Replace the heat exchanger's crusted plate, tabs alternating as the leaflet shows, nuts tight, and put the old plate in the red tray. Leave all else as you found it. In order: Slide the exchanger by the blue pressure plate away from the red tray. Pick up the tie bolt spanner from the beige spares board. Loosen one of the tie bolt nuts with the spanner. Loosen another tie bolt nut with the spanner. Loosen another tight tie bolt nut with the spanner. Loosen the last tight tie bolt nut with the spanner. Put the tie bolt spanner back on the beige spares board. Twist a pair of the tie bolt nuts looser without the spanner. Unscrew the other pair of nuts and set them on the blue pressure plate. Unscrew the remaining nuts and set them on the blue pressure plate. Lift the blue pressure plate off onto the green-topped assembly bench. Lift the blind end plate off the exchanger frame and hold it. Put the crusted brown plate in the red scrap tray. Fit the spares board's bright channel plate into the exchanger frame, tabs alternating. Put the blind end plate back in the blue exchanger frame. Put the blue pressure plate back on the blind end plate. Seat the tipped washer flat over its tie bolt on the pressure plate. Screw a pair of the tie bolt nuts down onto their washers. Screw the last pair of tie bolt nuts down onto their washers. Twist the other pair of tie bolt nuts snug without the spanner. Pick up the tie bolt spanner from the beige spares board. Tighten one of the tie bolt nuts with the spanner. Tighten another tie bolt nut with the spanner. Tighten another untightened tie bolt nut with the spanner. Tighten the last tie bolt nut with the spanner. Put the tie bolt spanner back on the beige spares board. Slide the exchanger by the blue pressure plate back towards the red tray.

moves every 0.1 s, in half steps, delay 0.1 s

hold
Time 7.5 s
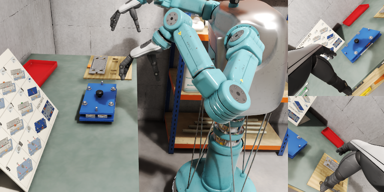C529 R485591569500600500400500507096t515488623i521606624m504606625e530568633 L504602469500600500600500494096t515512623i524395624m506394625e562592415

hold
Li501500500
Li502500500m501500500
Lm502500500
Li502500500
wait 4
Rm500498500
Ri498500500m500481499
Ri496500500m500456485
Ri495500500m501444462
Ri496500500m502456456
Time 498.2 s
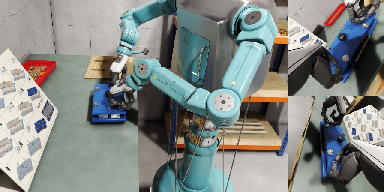C529 R480642530500600500449500414002t518534606i519557608m507544565e489593624 L486643481500600500595500470002t518466606i518442608m507456565e564605428

R500480500 L500480500
R503482494500504500500 L500482506m500499499
R510492469500524500500 L504492534500494500500
R519504444500544500500 L509502558500486500500
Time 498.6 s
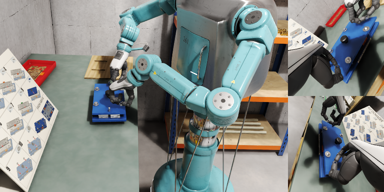C529 R481639529500600500447500415002t518534606i519557608m507544564e487595621 L486639482500600500596500471002t518466606i518442608m507456565e563604428

R517506453500536500500 L509506549
hold
hold
hold
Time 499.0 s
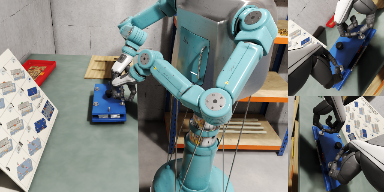C529 R483639522500600500431500427002t518534606i519557608m507544564e487602611 L487639490500600500597500476002t518466606i518442608m506455564e561607433

hold
R501504499 L500504500
R501508499 L499508501
R500508500 L499508501
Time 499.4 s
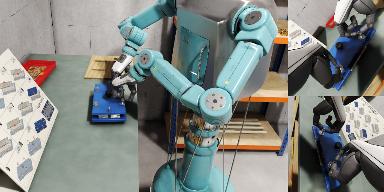C529 R483640522500600500431500427002t518534606i519557608m507544564e487602611 L487640490500600500597500476002t518466606i518442608m506455564e561607433

R500508500 L499506501
R500506500 L500506500
R500506500 L500506500
R500504500 L501506499
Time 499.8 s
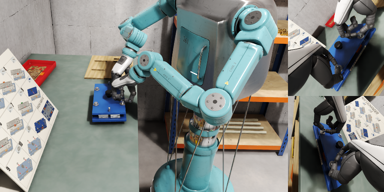C529 R483641522500600500431500427002t518534606i519557608m507544564e488602612 L487641490500600500597500476002t518466606i518442608m506455564e561608433

R501504501t501504498i500496498
L500504500
R500504500
hold
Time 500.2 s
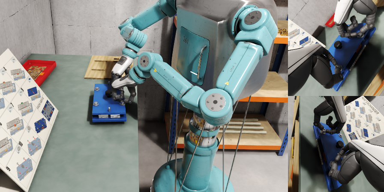C529 R483642522500600500431500427002t518534606i518558608m507544564e488602612 L487642490500600500597500476002t518466606i518442608m506455564e561608433

hold
R500504500500530500500 L500504500500528500500
R501504501500558500500e510536454 L500504503500558500500
R501504501500574500500 L499504501500572500500
